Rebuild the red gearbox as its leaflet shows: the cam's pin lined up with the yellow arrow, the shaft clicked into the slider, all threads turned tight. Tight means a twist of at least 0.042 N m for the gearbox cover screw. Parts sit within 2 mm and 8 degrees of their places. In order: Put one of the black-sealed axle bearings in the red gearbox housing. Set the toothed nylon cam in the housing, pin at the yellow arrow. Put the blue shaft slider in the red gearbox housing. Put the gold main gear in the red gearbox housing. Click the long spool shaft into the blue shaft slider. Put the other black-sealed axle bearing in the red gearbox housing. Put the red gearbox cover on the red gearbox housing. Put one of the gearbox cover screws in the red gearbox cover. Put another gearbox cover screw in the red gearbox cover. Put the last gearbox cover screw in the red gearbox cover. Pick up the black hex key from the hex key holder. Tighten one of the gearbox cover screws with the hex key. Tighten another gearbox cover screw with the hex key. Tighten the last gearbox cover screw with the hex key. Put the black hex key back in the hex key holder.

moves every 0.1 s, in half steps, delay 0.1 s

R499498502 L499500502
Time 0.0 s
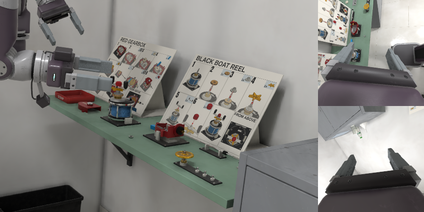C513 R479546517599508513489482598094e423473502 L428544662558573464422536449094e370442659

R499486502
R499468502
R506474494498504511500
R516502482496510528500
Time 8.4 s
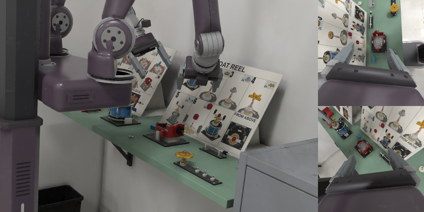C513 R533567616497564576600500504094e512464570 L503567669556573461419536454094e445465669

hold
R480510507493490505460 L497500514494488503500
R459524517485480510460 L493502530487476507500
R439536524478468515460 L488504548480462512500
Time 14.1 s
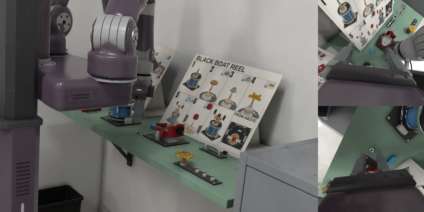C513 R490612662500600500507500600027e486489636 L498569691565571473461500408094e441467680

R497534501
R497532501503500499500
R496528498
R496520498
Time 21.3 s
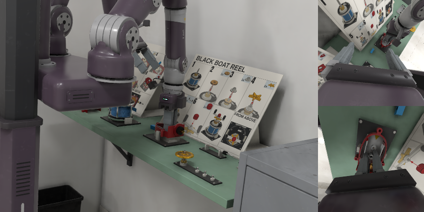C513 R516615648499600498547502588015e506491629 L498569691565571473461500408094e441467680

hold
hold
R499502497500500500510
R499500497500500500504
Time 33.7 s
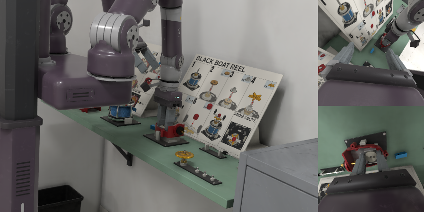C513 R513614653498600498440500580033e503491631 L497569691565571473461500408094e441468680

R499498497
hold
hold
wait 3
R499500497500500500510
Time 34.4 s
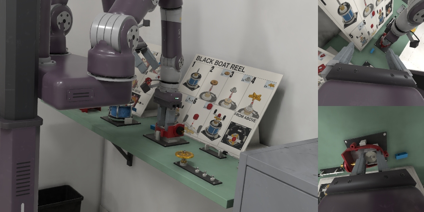C513 R513614653498600498440500580033e503491631 L498569691565571473461500408094e441468680

R499500497500500500505
R498498499
hold
hold
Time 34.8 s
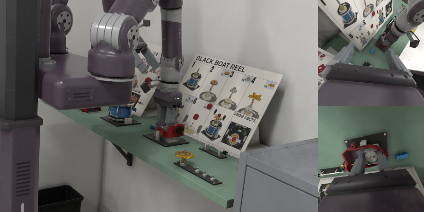C513 R513614653498600498440501580038e503491631 L498569691565571473461500408094e441468680

hold
R501496498 L501500498502502501460
R501480498 L505506498508510502460
R503462495499496497500 L512514499519518503460
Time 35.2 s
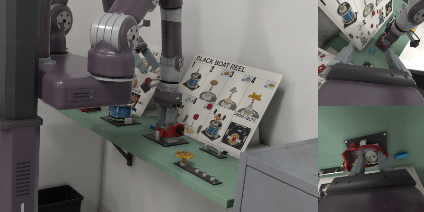C513 R513612653498600498440500580038e503490631 L498570691564572472459502409062e442468680

R519448478498476492500 L519524499529530505500
R536444458492454485500 L527532501535542507500
R554446443485436481500 L533540502540556510500
R566450433480424478500 L537544504543564512500
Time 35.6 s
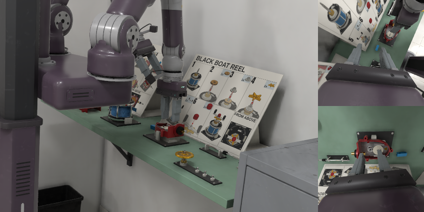C513 R520601646508600494420510559038e502480624 L504577692551582473433518428053e449471680

R570450429474418477500 L537546504543570512500
R569450426469416477500 L533546502541572513500
R570448426464416478500 L521544491536574513500
R570448424460418481500 L507544479531576514500
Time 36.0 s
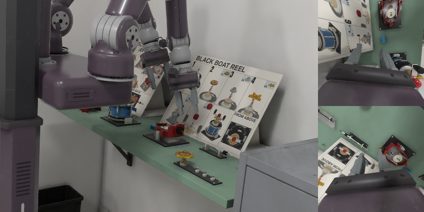C513 R535591632529595487404529501038e503473615 L510587692529593478405524478053e462478680

R570448424455422482500 L490544467524578515500
R569448426452424483500 L479544459518578517500
R567448431451428485500 L475542457516576518500
R563452434450434487500 L477540458511572517500
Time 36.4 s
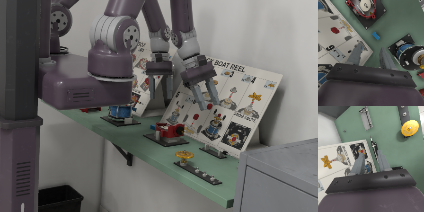C513 R550581617548585480424529442038e504468607 L508597685505598482407511535053e471483675

R556456442451444489500 L479534464505564516500
R548462449456454492500 L480532469501556514500
R539468457463464493500 L484534475501542512500
R530474466469470495500 L489536483500528509500
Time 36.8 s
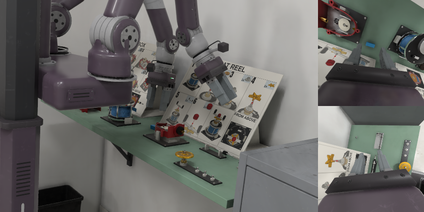C513 R561573607561575474451510414038e505466602 L504604678488598486428501570053e477489671

R521480477478480495500 L493530492
R513486484486488497500 L497520496499504502500
R505492491492494498500 L498510499
hold
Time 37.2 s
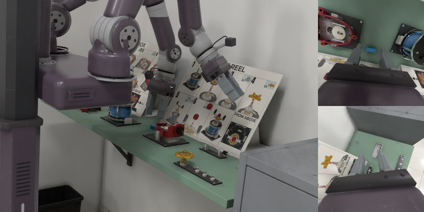C513 R564570604565571473461501408038e506466600 L504609677484598486433500574053e480494671

hold
hold
L498500499
hold
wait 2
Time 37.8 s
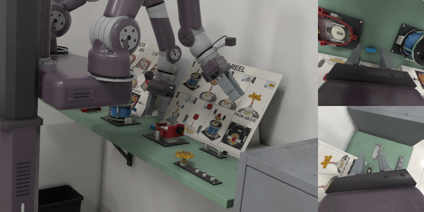C513 R564570603565571473461500408038e506466601 L504610677484598486433500574053e480494671

hold
L497498501
R497498501 L496498503
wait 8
L501508503501500498494
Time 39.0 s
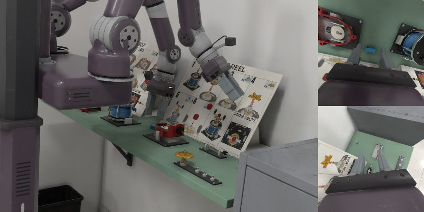C513 R564570604565571473461500408038e506466601 L504610677484598486433500574053e480494671

L503518506501498498500
L505528507
L505532507
L503530504
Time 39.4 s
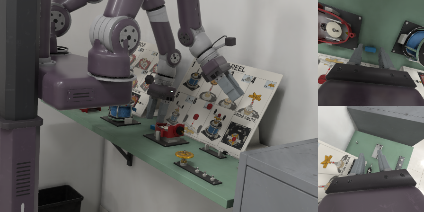C513 R564570604565571473461500408038e506466601 L505614679485598486432500574047e481497672

L499522502
L498514499
L496510498
hold
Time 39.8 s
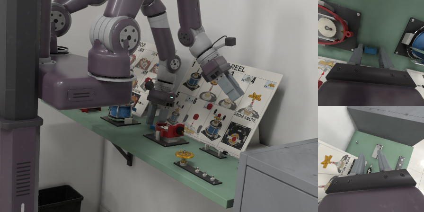C513 R564570604565571473461500408038e506466601 L505619679485598486432500574047e483502673

hold
L500498500500500500460
L498498499500500500460
L498498499500500500464
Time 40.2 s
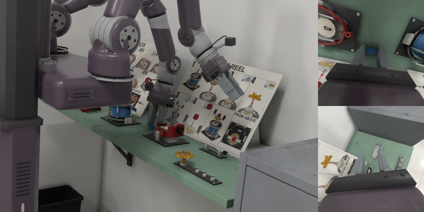C513 R564570604565571473461500408038e506466601 L505619679485598486432500574035e483502673

hold
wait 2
L498482499500498500500
L500464496500494500500
L504454484503474499500
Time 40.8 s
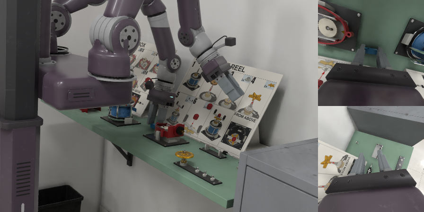C513 R564570604565571472461500408038e506466601 L505616679485598486431500572035e482499672

L507454470505450498500
L511456458506426497500
L513458450505412496500
L515458447502408496500
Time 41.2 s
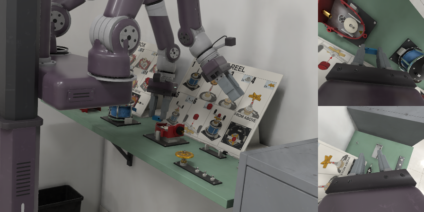C513 R564570604565571472461500408038e506466601 L507608672493599486408499539035e480492669

L515458447499408497500
L516460450496410498500
L515464451495414497500
L514478457492424498500
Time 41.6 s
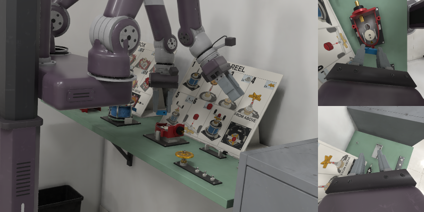C513 R564570604565571472461500408038e506466601 L511600661505599484403501474035e476483662

L510496465492438498500
L505522478494462499500
L502538492498484499500
L498536499
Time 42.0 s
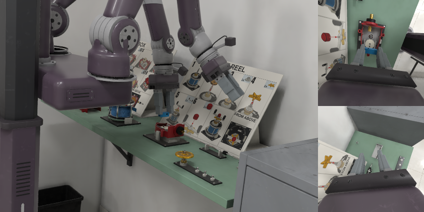C513 R564570604565571473461500408038e506466601 L513602655512598483420500440035e476484658

L498524499
L498512499
hold
hold
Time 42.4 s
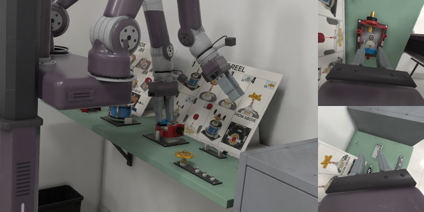C513 R564570604565571473461500408038e506466601 L513606655512598483420500440035e478487658

hold
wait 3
L500500500498500499500
L502498501496498498500
L503500504
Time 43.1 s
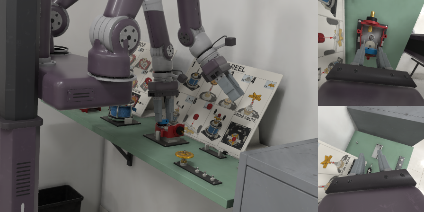C513 R564570604565571473461500408038e506466601 L513606655513598483420500440035e478487658

L499506502
L497510501
L498510499
L500510500
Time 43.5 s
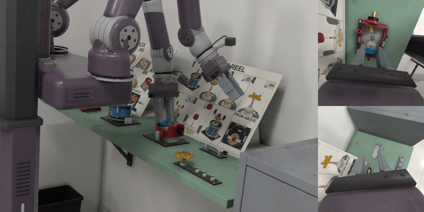C513 R564570604565571473461500408038e506466601 L514608655513597482421499439035e478489659

L498510499
L497506501
L497502501
hold
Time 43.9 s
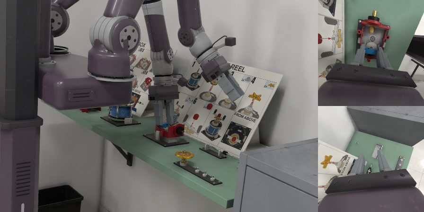C513 R564570604565571473461501408038e506466601 L514609655513597482420500439035e479490659

hold
L497502501500500500510
L497500501500500500505
hold
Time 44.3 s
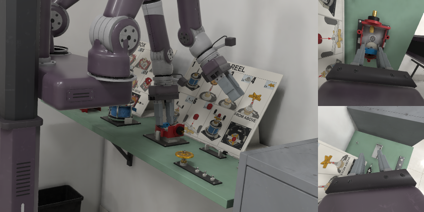C513 R564570604565571473461500408038e506466601 L514610655513597482420500439045e479490659

hold
hold
hold
L496498500
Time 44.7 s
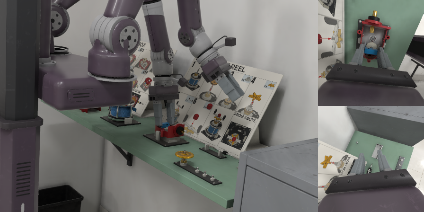C513 R564570604565571473461500408038e506466601 L514610655513597482420500439040e479490659

hold
hold
R481512494502508501504 L496476500
R462526486501520503500 L495454502503502499500
R443542478502532505500 L492434511508516498500
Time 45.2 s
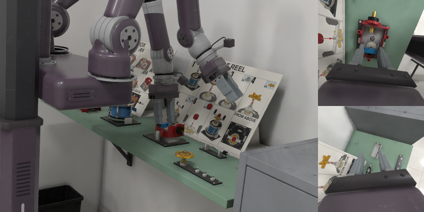C513 R562572603564571471457501410042e506466601 L514606655514597482420500440040e478489659

R428556473502542505500 L486428522513534498500
R415568468501548503500 L476442540522560496500
R410572465497552501500 L467464553530580498500
R415566468496550500500 L463474560534592500500
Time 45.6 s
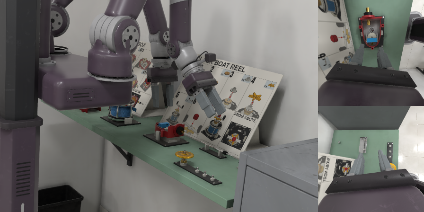C513 R544586596548572451428500430042e508477614 L509594663511599492403509475040e470476658

R425558471496544498500 L464476562534596505500
R438546476495536497500 L464476562534594509500
R450536480495528497500 L464476562534594514500
R465526485496520498500 L464476562532596517500
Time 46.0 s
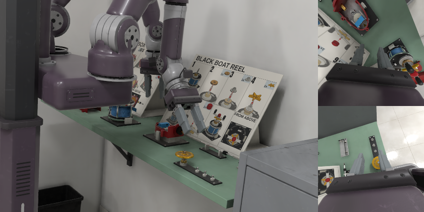C513 R531597590535569436413500452042e508488623 L502589676507599510410502543040e465471659

R477516492498512499500 L464476562532596522500
R488508496500506500500 L462474561531592526500
R495502497 L465474561529592530500
R496500498500502500500 L464474562529592534500
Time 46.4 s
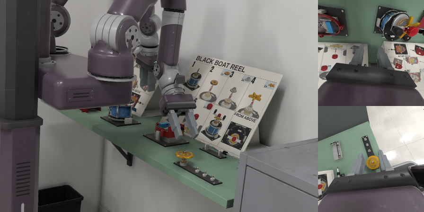C513 R528599589532568434410500457042e508491625 L494584688502596528459476588040e461468660

L465474561529590539500
L465472561527588542500
L465472561525586546500
L462472561525584550500
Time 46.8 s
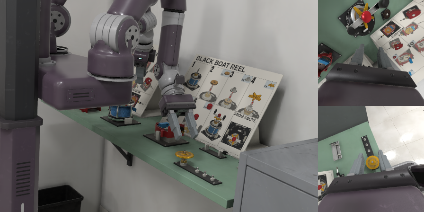C513 R528599589531568434410500457042e508491625 L487579701498590544527458587040e458467662

L462472561526582553500
L466472559522576555500
L469474554521570554500
L472476548520560552500
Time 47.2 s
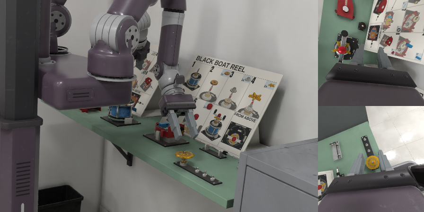C513 R528599589532568434410500457042e508491625 L479574713494580559581470550040e456466664

L475478541516552545500
L480482532513540539500
L484486525510532533500
L488490518508522523500
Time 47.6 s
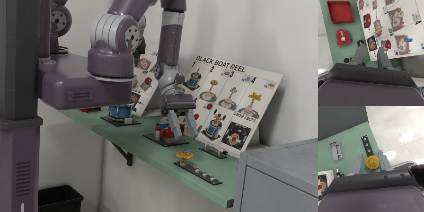C513 R528599589532568434410500457042e508491625 L475570721492573568598493520040e455466666

L490492510506514515500
L494494503502506508500
L497496501501502503500
hold
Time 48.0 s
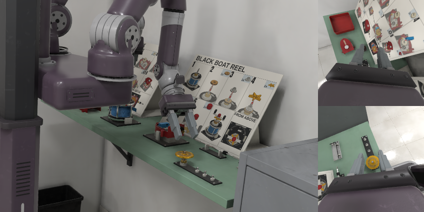C513 R528599589532568434410500457042e508491625 L474569722491571570599500513040e455466666

hold
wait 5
R501510498502500501477
R503522499
R502530501
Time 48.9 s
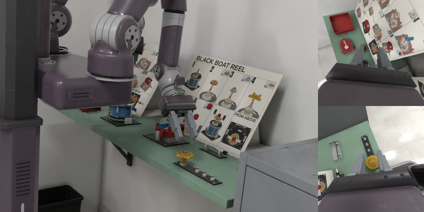C513 R529601589531568434410500457019e509493625 L474569722491571570599500513040e455466666

R500534500
R498530499
R498524499
R498516499
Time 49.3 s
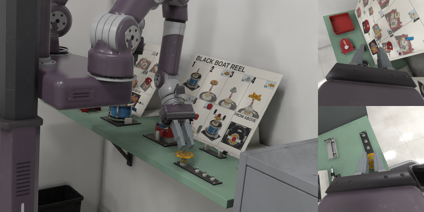C513 R529608589531568434410500457019e510499627 L474569722491571570599500513040e455466666

R500510500
hold
hold
R499498497500500500481
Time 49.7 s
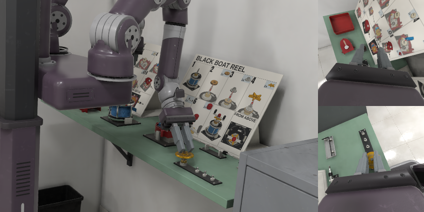C513 R529609590531568434410500457019e510500628 L474569722491571570599500513040e455466666

hold
hold
R498500499
hold
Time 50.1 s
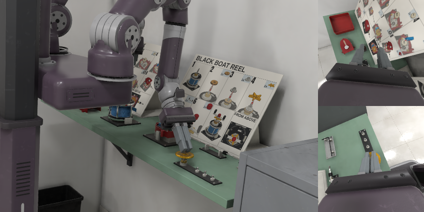C513 R529609589531568434410500457007e511500628 L474569722491571570599500513040e455466666

hold
R498484499
R498468504502496501500e495466497 Le498500499
R494460524507482508500 Le510500503
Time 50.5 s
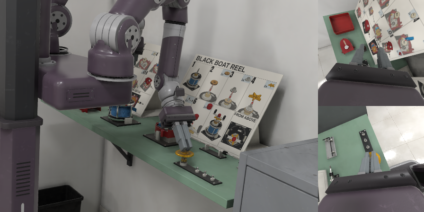C513 R529606590532569435410500456006e510497627 L474569722491571570599500513040e455466666

R492462548511466513500
R489468571514450517500
R486472585516438516500
R485474592516432513500
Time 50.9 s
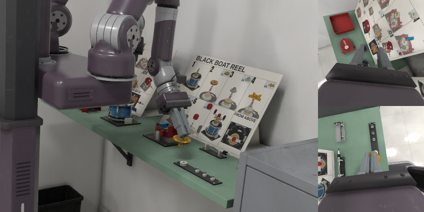C513 R527600601541577450426496433006e503488626 L474569722491571570599500513040e455466667

R486474593513430509500
R485474594512428504500
R485472594509426496500
R485470594506428489500
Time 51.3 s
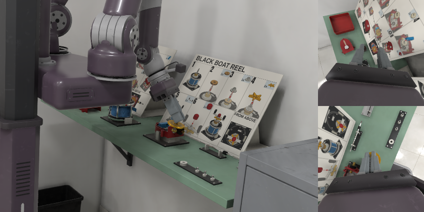C513 R523594623556582486475501403006e488478623 L474569722491571570599500513040e455466667

R485470594504430484500
R485472590504432480500
R487478584502438476500
R489504567501452478500
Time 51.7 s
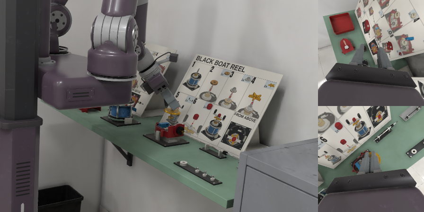C513 R520589642566574517522502403006e481478622 L474569722491571570599500513040e455466667

R491534545501468482500
R496548525500482491500
R498548508
R498536499
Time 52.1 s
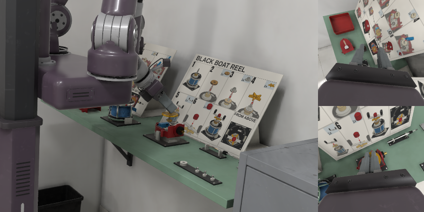C513 R519597649568568527537499407006e479489629 L474570722491571570599500513040e455466667

R499522497
R499510497
hold
R499502497
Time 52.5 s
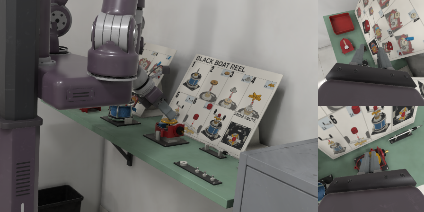C513 R519601649568568527537500407006e479492631 L474569722491571570599500513040e455466667

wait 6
R501498498
hold
hold
R499498497
